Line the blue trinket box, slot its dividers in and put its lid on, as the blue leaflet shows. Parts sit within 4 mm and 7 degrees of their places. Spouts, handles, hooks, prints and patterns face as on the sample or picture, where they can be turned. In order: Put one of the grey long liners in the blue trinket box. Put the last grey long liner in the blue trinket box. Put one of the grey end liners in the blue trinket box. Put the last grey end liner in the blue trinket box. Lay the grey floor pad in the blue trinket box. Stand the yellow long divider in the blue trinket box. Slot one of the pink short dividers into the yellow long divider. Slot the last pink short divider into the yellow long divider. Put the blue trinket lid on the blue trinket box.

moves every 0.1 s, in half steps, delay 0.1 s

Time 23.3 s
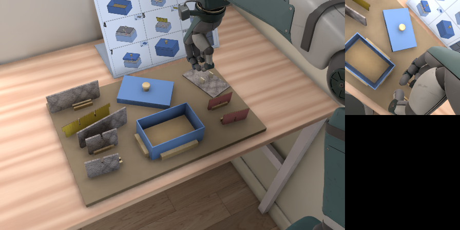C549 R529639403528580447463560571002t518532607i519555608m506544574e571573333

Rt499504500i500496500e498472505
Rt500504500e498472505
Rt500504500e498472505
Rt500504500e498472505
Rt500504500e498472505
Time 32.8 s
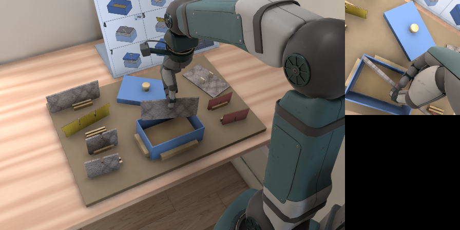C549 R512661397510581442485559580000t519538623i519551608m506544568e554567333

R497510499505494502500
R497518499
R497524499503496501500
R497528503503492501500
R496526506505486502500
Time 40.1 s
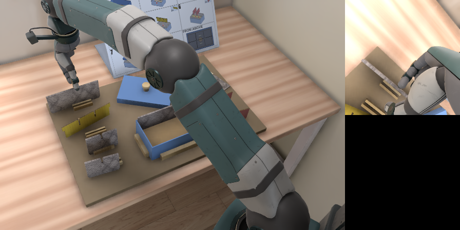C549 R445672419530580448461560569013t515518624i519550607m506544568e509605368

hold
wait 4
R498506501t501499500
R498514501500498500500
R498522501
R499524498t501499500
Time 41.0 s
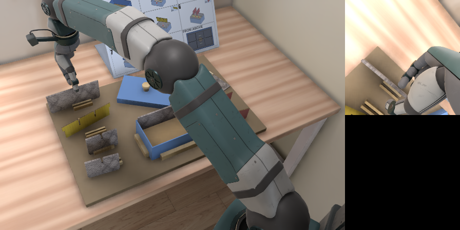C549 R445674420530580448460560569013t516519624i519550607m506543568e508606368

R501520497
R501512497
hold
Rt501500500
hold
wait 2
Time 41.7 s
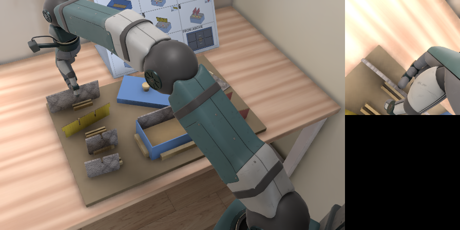C549 R445677419530580448460560569013t517518624i519550607m506543568e508606368

Rt500507500
hold
Rt500507500
Rt500507500
Rt500507500
Rt500507499
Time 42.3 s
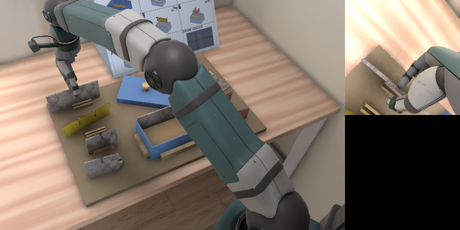C549 R445677419530580448460560569003t517529624i519550607m506543568e508606368

Rt500507499
Rt501507499
Rt501507499
Rt501507499
Rt502507499
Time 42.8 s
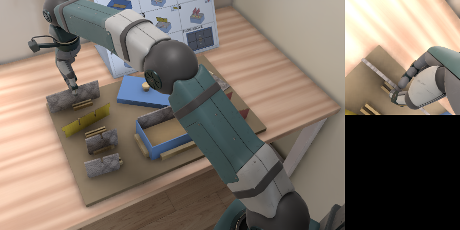C549 R445677419530580448460560569000t518537623i519550607m506544568e508606368

hold
R500500500
R500496500
R500488500t501505498
R500476500
R500454500
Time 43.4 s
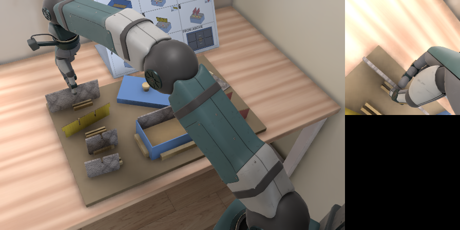C549 R445674419530580448460560569000t519539623i519551607m506544568e509605368

R502434499
R508424499500502500500
R517428494
R543448483500506500500
R569468473500510500500
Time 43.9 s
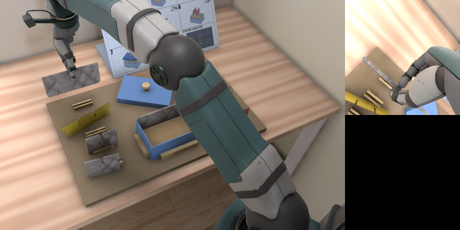C549 R449657417529580447462560570000t519538623i519551607m506544568e513597365

R592484465500512500500
R602496463499512498500
R605500461499514498500
R606500458499514498500
R606500458499514498500
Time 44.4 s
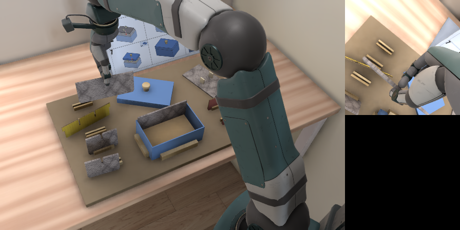C549 R476655407522580444471560575000t519539623i519551607m506544568e534577350

R604502459500512500500
R603506460500512500500
R603512460499514498500
R600518463497512499500
R592520465497510499500
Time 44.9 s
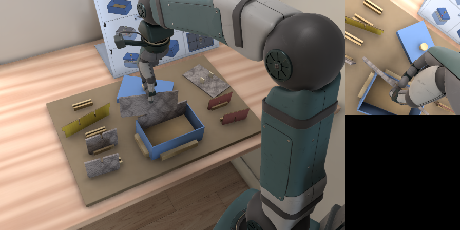C549 R504658395514580442481560578000t519539623i519551607m506544568e551568334

R567516474499508498500
R543510483500506500500
R519506494
R506502499
hold
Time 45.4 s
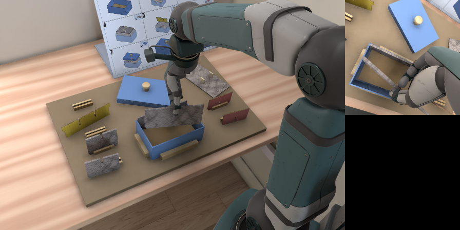C549 R515660391512580441484560578000t519539623i519551607m506544568e556567328

hold
R498504501497498499500
R496512502497494499500
R497522503
R500528500500496500500
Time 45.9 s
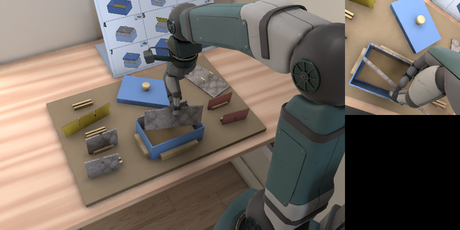C549 R514663391514579440483561577000t519539623i519551607m506544568e555567330

R503528492501488502500
R504524485503478501500
R507516477503470501500
R508512474503466501500
R508512479503472501500
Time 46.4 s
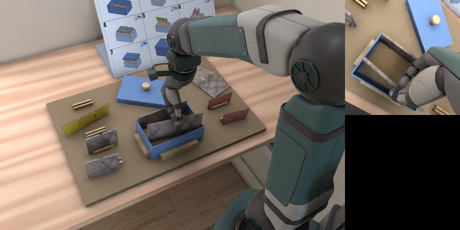C549 R516669387525580446466560573000t519539623i519551607m506544568e555567329

R506512484503482501500
R506514489500492500500
R505514491
R502514495
R501514497
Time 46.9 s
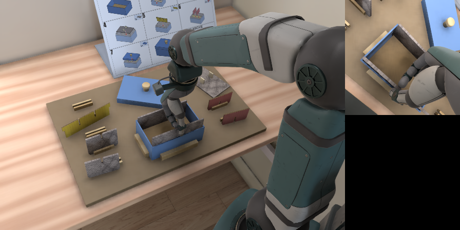C549 R518673384530581449460559570000t519539623i519550607m506544568e556567328

R501512497
R502510499
hold
hold
hold
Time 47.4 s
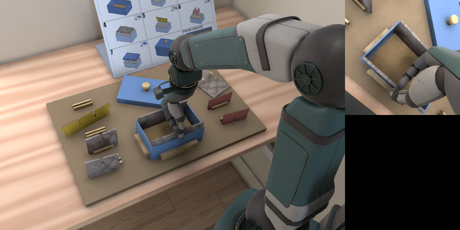C549 R518675384529581449460559570000t519538623i519550607m506544568e555567329

Rt500497501
hold
hold
Rt500498500
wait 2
Rt501500500
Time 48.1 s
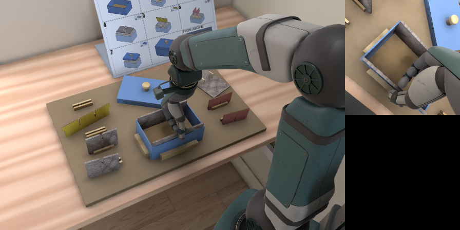C549 R518675384530581449460559570000t519535624i519550607m506544568e555567329

Rt501500500
hold
Rt501500500
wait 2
R500498500
R498492501
R492482501
R483474501
R460476499
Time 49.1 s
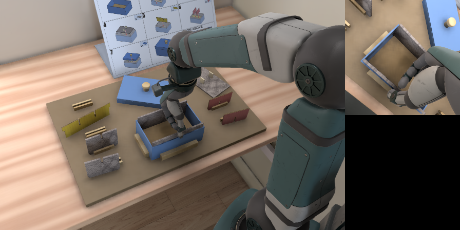C549 R516671384529581449460559570000t520534624i519550607m506543568e556567328

R436484499500502500500
R415496497
R403504496499502498500
R399508495499504498500
R397508496500504500500
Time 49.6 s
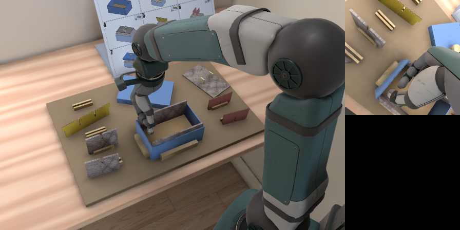C549 R493670383529580447461560570000t520534624i519550607m506543568e546569335

R403508496
R414508495500502500500
R435506497
R460504499
R482502499
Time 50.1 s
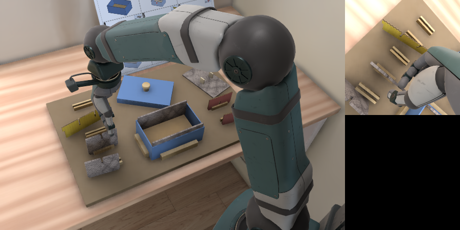C549 R473672382529580447463561570000t520534624i519550607m506543568e534574341

hold
hold
hold
Rt494484500
Rt495485500
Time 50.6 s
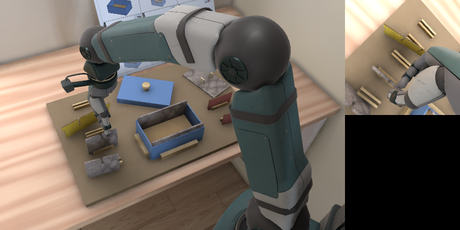C549 R472672382528580447462560570000t519532624i519550607m506543568e534574341

hold
hold
hold
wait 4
R498508501t501500500
R497516503
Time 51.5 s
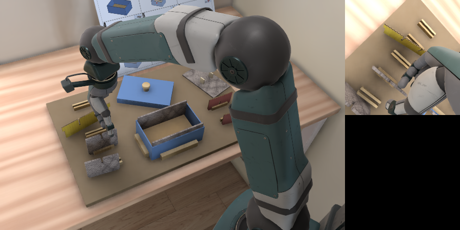C549 R472672383528580447462560571012t515519624i519550607m506543568e533574342

R498522501
R500526500
R502520499t501500500
R502512499
hold
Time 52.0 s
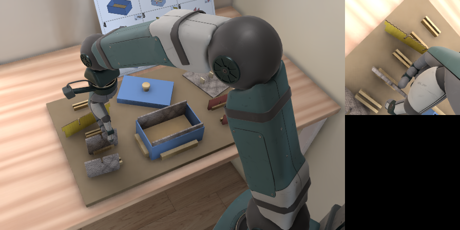C549 R472678383528580447463560570012t516519624i519550607m506543568e532575343

hold
Rt501500500
hold
Rt500497500
Rt501507500
Rt500507500
Rt500507500
Rt500507500
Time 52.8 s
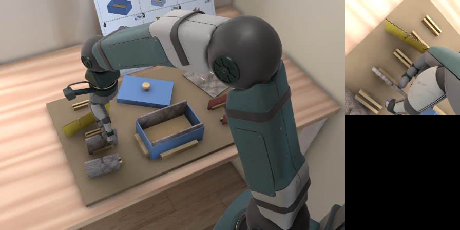C549 R472678383528580447462560570007t518524624i519550607m506543568e532575343

Rt500507499
Rt500507499
Rt500507499
Rt501507499
Rt501507499
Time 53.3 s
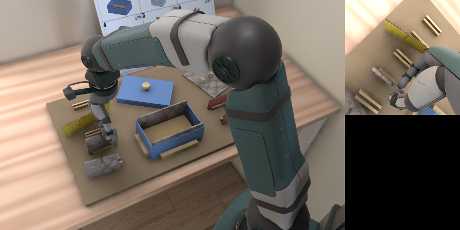C549 R472678383528580447462560570000t518534623i519550607m506543568e532575343

Rt501507499
Rt502507499
hold
Rt502507499
R500500500
R500496500
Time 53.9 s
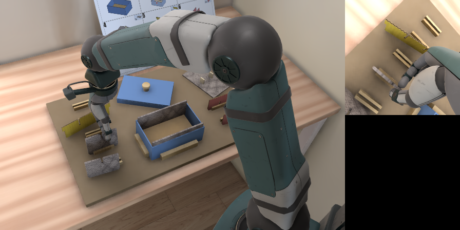C549 R472678383528580447462560570000t519538624i519551607m506544568e532575343

R500488500
R499474498
R499450498
R502432499500502500500
R507426501500506500500
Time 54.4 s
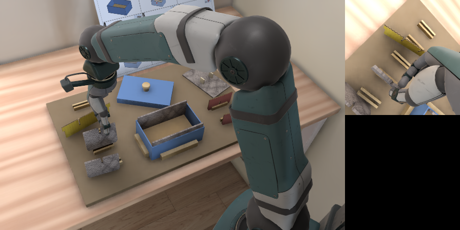C549 R472667382528580447463560571000t520539624i519551608m506544568e535573340

R517428503499514498500
R537450505499532498500
R558476507500550500500
R571492507500560500500
R577500509500566500500
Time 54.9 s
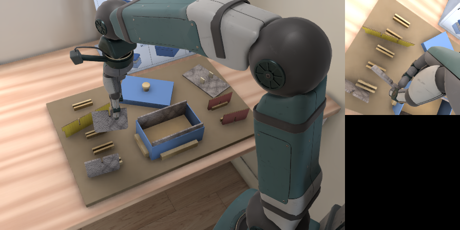C549 R483656383507580441490560579000t520539624i519551608m506544568e547568333

R578504506499570498500
R577504505499570498500
R572504504500568500500
R565504503500562500500
R549504502499548498500
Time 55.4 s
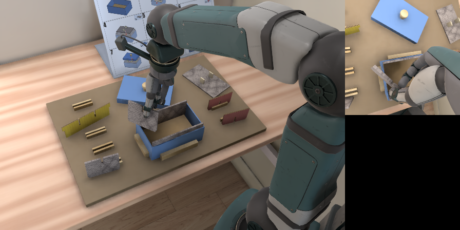C549 R502657385470580448539560570000t520539624i519551608m506544568e558566323

R531504501499530498500
R514502502500514500500
R504500500500504500500
R500500500
hold
hold
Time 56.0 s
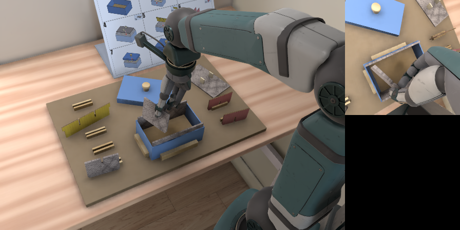C549 R506657385463580453549560563000t520539624i519551608m506544568e560566321

R501506502500496500500
R502512504500494500500
R502520504501494502500
R500528500
R499536498
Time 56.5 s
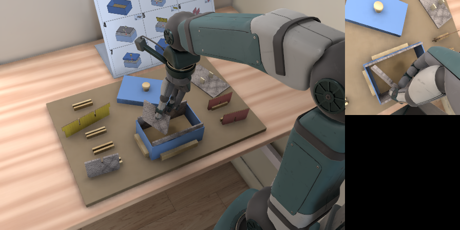C549 R506661386465580451547560565000t520539624i519551608m506544568e559566322

R497538499500504500500
R493532494500518500500
R487522486500534500500
R485514481500542500500
R483510481501544502500
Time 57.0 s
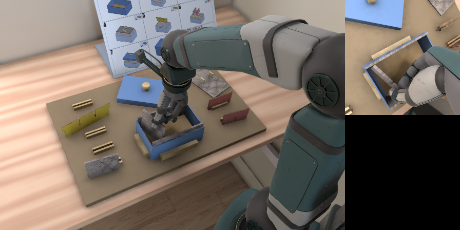C549 R503669384455580460559560553000t520539624i519551608m506544568e558566324

R484510483500536500500
R485510487500524500500
R488512492500512500500
R491514495
R494514496
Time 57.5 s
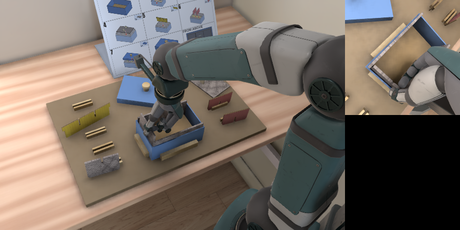C549 R499673381448580470569560541000t520539624i519551608m506544568e557566324

R495512498
R495510498
R497508499
hold
R500502500
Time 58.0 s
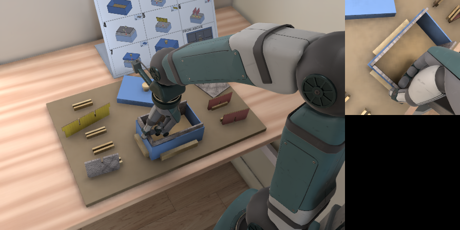C549 R498675380448580470569560541000t520539624i519551607m506544568e556566325

hold
hold
Rt500497500
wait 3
Rt500499501
Rt500498501
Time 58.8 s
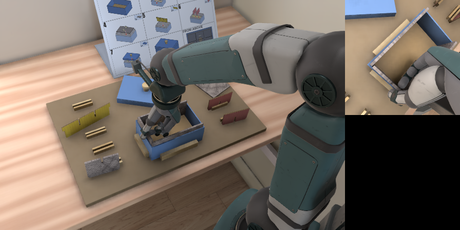C549 R498675380448580470569560541000t520536624i519550607m506544568e556566325

Rt500498500
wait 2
R500496500
R500490500500498500500
R497478499500494500500
R494470496500486500500
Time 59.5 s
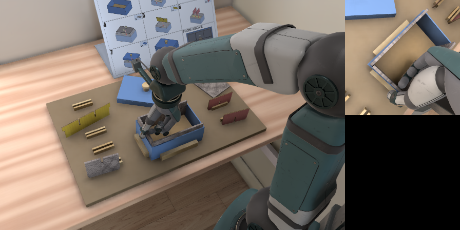C549 R498673380448580469568560542000t520534624i519550607m506543568e557566324

R482474489500466500500
R469486481500450500500
R459496477500438500500
R457502473499434498500
R455506474500432500500
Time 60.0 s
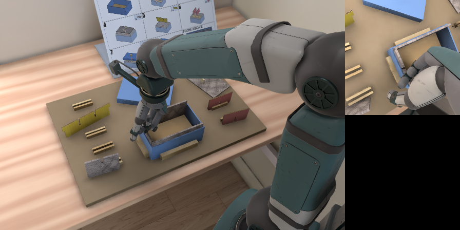C549 R490669374469580449541560568000t520534624i519550607m506543568e554567326

R455506474500430500500
R455506474500430500500
R453506475500432500500
R456506476500434500500
R459506477500438500500
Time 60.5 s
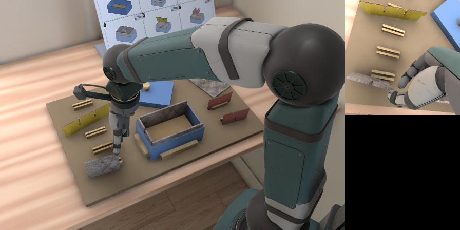C549 R479671367507580440491560579000t520534624i519550607m506543568e545568331

R470504483500454500500
R480502489500472500500
R491500495501486502500
hold
R500500500
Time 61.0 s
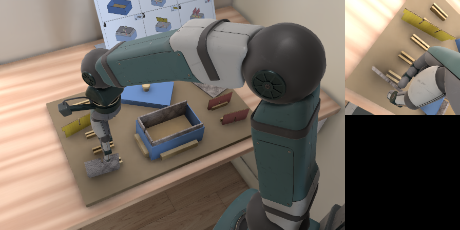C549 R475672364522580444471560574000t520534624i519550607m506543568e541569332

hold
Rt496485501
Rt495486500
hold
hold
hold
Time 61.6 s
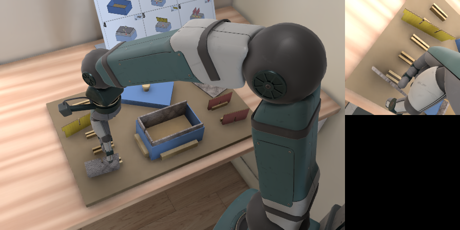C549 R475672365521580444471560575011t515520624i519550607m506543568e541569332

hold
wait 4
R500508500t501499500
R499518503
R499524503
R500524500t501499500
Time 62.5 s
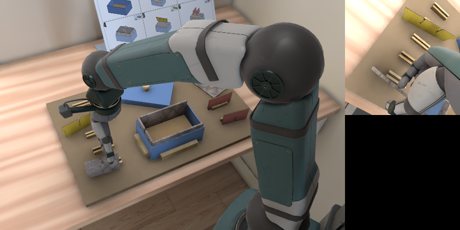C549 R475674365522580444471560575012t516519624i519550607m506543568e539570333

R499518498
R501512497
hold
hold
hold
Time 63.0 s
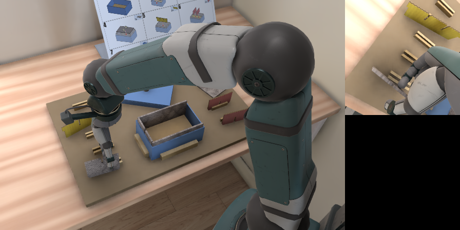C549 R475678364521580444471560575013t517518624i519550607m506543568e538570334

hold
Rt500507500
hold
Rt500507500
Rt500507500
Rt500507500
Rt500507499
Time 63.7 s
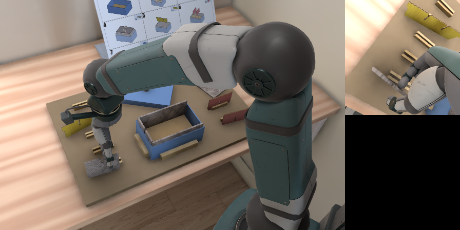C549 R475678364521580444471560575004t517527624i519550607m506543568e538570334

Rt501507499
Rt501507499
Rt501507499
Rt501507499
Rt502507499
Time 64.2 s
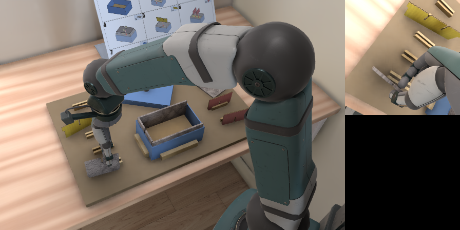C549 R475678364521580444471560575000t518537623i519550607m506543568e538570334

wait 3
Rt501505498
hold
hold
R500500500
R500496500
R500488500
R500476500
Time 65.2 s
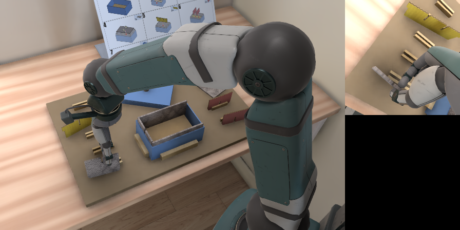C549 R475677364522580444471560575000t518538623i519551607m506544568e539570333

R500454500
R500436500
R504426505500496500500
R512428512500488500500
R530448528499474498500
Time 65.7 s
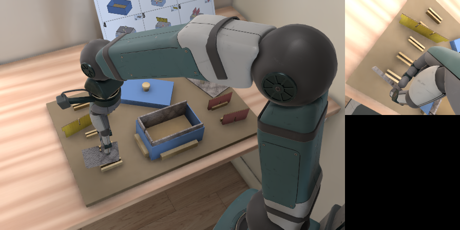C549 R476662365522580445469560574000t518538623i519551607m506544568e546568329

R550470543499458498500
R565488556500446500500
R573498564500438500500
R576504564499436498500
R577504564499434498500
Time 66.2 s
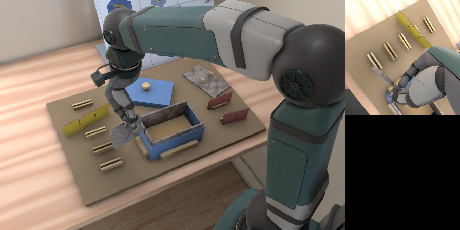C549 R493656379545580460440560553000t518538623i519551607m506544568e550567330

R578504561500434500500
R578504559500434500500
R574504556500436500500
R570502552500442500500
R552500538500456500500
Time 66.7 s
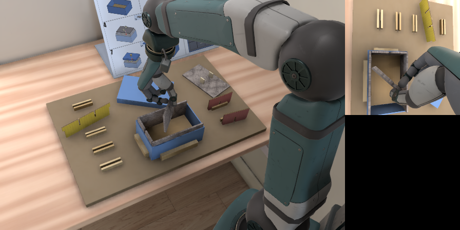C549 R514657397560580493421560510000t518538623i519551607m506544568e553567332

R535500524500470500500
R516500510
R503500503500496500500
hold
hold
